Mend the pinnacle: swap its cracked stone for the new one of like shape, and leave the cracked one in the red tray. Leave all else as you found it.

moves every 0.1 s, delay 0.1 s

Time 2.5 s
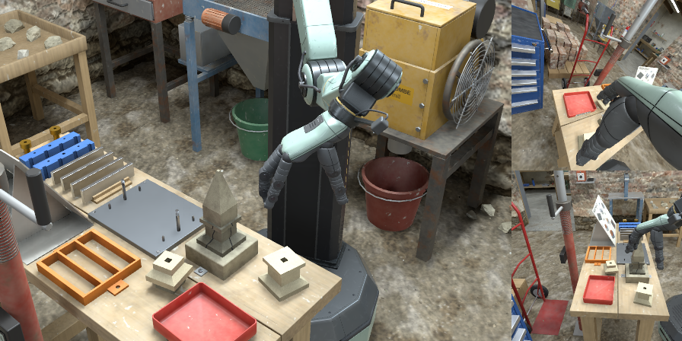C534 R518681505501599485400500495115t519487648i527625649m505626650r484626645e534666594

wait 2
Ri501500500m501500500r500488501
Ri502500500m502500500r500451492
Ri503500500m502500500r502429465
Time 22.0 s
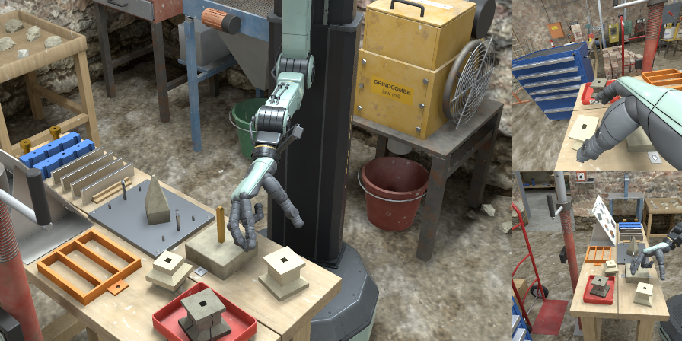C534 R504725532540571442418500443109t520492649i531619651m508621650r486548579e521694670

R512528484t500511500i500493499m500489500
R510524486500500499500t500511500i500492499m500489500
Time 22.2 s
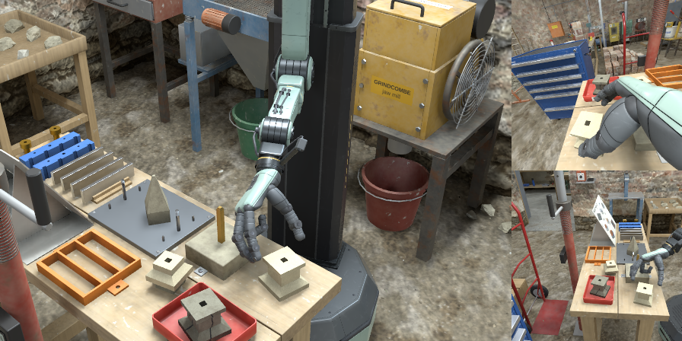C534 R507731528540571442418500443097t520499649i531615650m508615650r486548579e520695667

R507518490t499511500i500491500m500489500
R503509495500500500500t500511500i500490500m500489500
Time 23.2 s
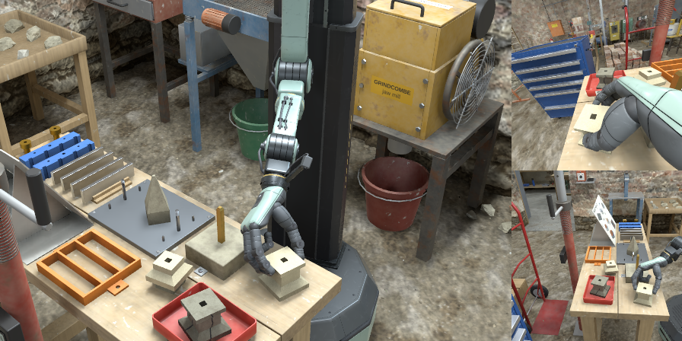C534 R509738525541571442418500443059t519515648i531597650m508590650r486548579e520695663

Rt503539491i498480497m499482494
R500496500t504540490i498478496m499480494r500500497
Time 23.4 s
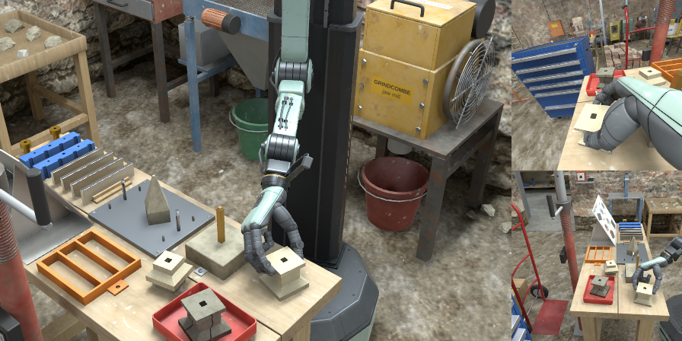C534 R509738525541571442418500443055t519518648i531596650m508589649r486548576e520695663

R500490500i498478496r500500497
R499478500500499500500r500500497
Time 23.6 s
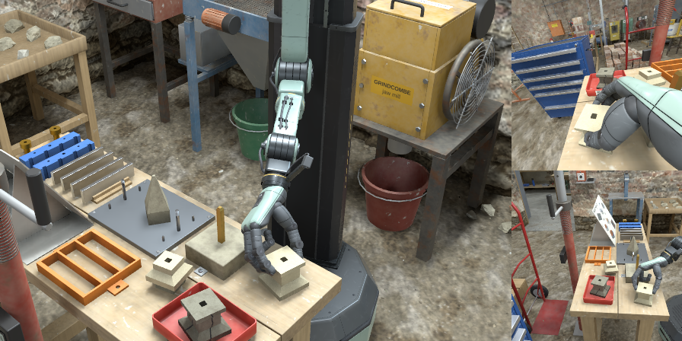C534 R509737525541571442418500443055t518518648i530596650m508588649r486548575e520695663

R499464500500497500500r500501497
R498453501499496500500r500501497
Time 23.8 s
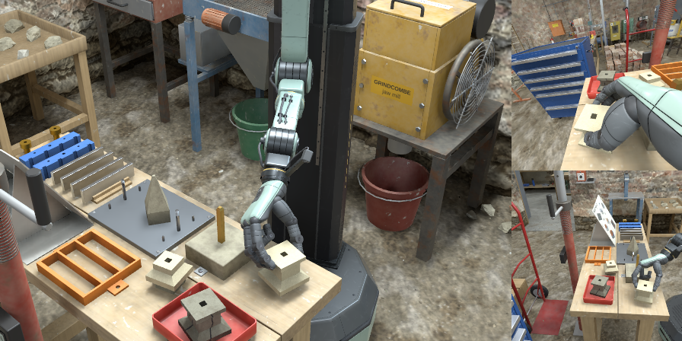C534 R509732525541571443418501442055t518518648i531596650m508588649r486548573e520695663

R496448502499495500500
R490449505500494500500r500501497
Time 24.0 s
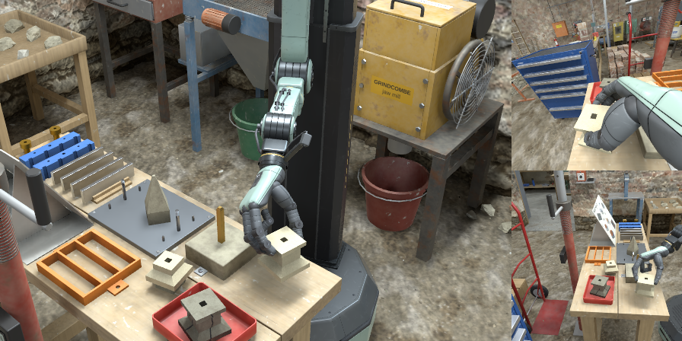C534 R509721525543571444420500439055t518518648i531596650m508588649r486549571e520695663

R482453510500494500500
R473461516500494500500
